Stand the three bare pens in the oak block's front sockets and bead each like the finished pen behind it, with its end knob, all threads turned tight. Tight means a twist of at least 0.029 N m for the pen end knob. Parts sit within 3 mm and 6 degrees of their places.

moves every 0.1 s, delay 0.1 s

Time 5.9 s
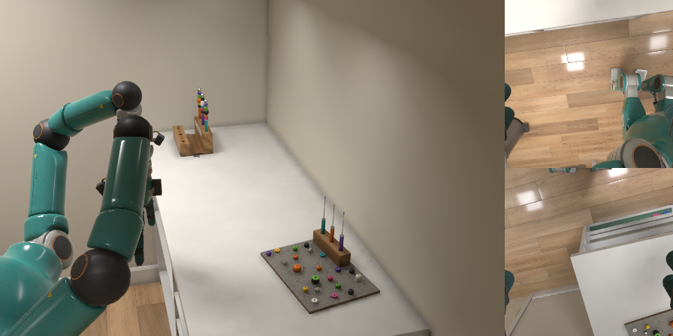C525 R442661505501600500492500600126t500425646i512574647m488574647e438639440 L423670585500600500507500400126t500575645i512426647m488426647e363648611

hold
R500498500 L500498500
R499492500e498492500 L499492500e502496503
R498485500e496484500 L498485500e501489503
R498479500500500499500e495480500 L499480500500500499500e500482500
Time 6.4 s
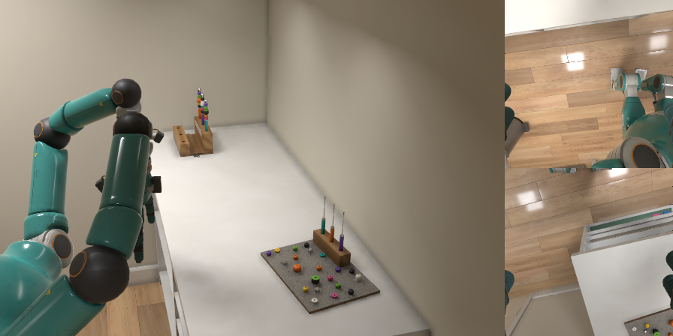C525 R442658505501600500492500600126t500425646i512574647m488574647e438638440 L423668585500600500507500400126t500575645i512426647m488426647e364647611

R499475500e494479502 L500475500e498477496
R500475500e494478502 L500475500e498476496
R500478500e495479501 L500478500e499478498
R500480500e496480500 L500480500e499480500
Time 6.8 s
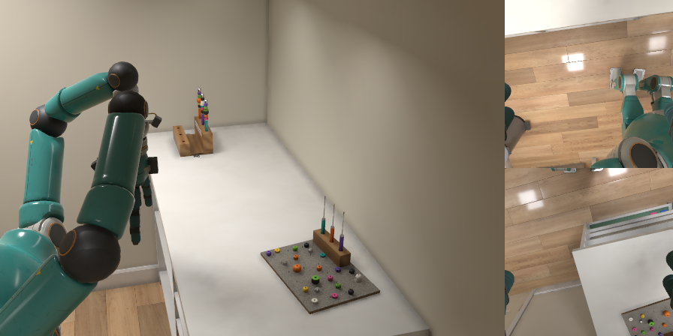C525 R441648505502600500492500600126t500425646i512574647m488574647e435628441 L422657585501600500507500400126t500575645i512426647m488426647e363637610

R500479500e495479500 L500479500e499479499
R500479500e496479500 L500479500e499479499
R500479500e496479500 L500479500e499479500
R500480500e496479500 L500479500e500480501
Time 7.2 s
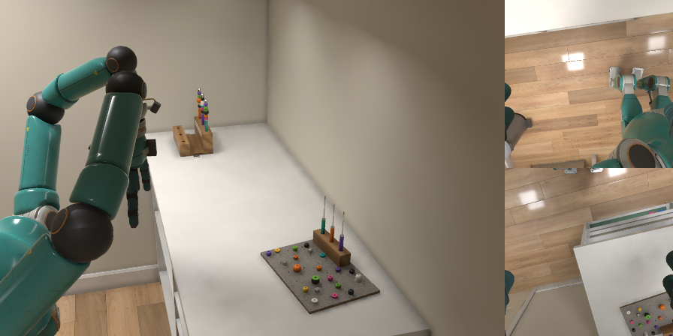C525 R441638505502600500492500600126t500425646i512574647m488574647e433619441 L422648585501600500507500400126t500575645i512426647m488426647e363628610

R501480500e497479500 L500480500e500480501
R501480500e497480500 L500480500e501480501
R501483500e498481499 L501483500e500480502
R502490500e500485497 L502490500e500484503
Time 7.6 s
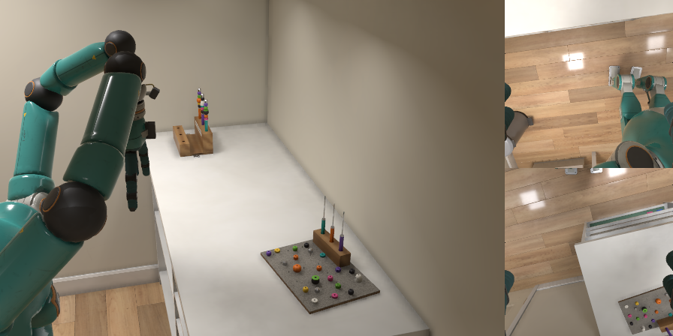C525 R441629505502600500492500600126t500425646i512574647m488574647e431610441 L422638585501600500507500400126t500575645i512426647m488426647e363619610

R503498500500500501500e501494498 L503498500500500501500e502493503
hold
hold
hold
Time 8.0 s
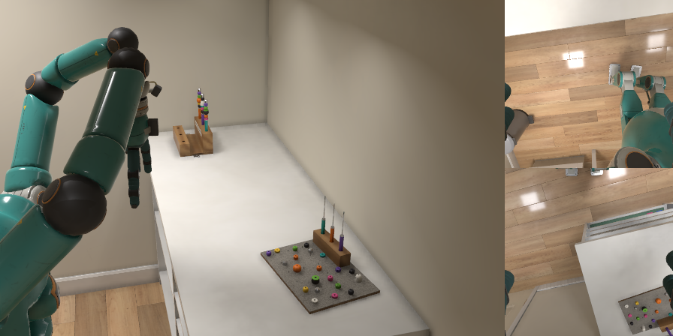C525 R442628505500600500492500600126t500425646i512574647m488574647e431606441 L423638585499600500507500400126t500575645i512426647m488426647e363615611

hold
B501500499
B507503492
B519508478
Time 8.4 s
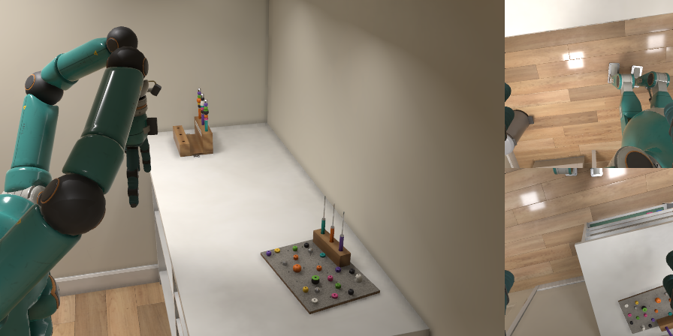C525 R442628505501600500493500600126t500425646i512574647m488574647e431606441 L423637584500600500507500400126t500575645i512426647m488426647e364615611

B533514463
B544518450
B551520443
B555521439
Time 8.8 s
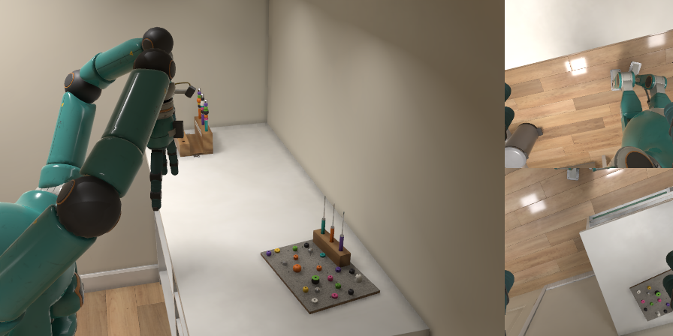C525 R458628501501600500505500600126t500425646i512574647m488574647e438606439 L449637582500600500495500400126t500575645i512426647m488426647e388615615

B554521440
B548519446
B538515457
B526510470
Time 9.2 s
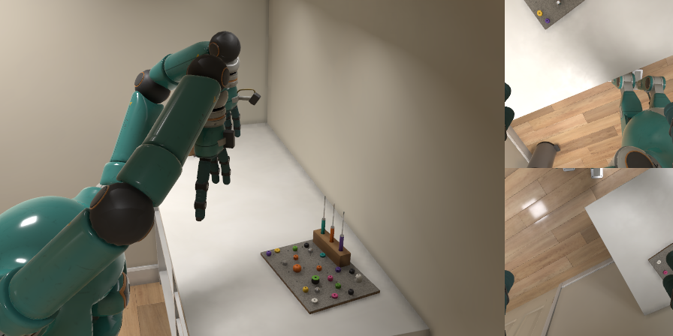C525 R481628492500600500522500598126t500425646i512574647m488574647e450606434 L487638573499600500477500403126t500575645i512426647m488426647e432615616

B512505485
hold
hold
hold
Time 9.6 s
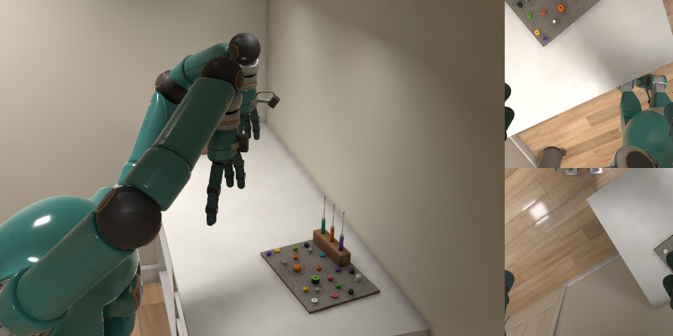C525 R485628489501600500526500597126t500425646i512574647m488574647e454606432 L493637570500600501473500404126t500575645i512426647m488426647e446614615

hold
R502501500
hold
hold
